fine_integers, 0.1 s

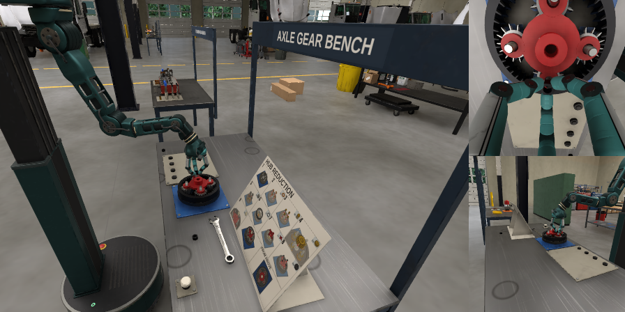R 502 -160 102, 0 0 -100, -88 48 0, 13, tips 0 -13 152, 13 8 151, -13 8 151. Base. Camera 344 -1101 708, 30 82 -49, 94 -33 2
50194,-15996,10183,-15949,27050,-1,1261,0,-1340,15157,1325,765,15125,-1309,756,15132,0,0,0

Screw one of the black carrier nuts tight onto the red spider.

50172,-15985,9333,-15989,27018,-5,53,0,549,14040,-1175,-535,13428,1186,-541,13459,21,0,3
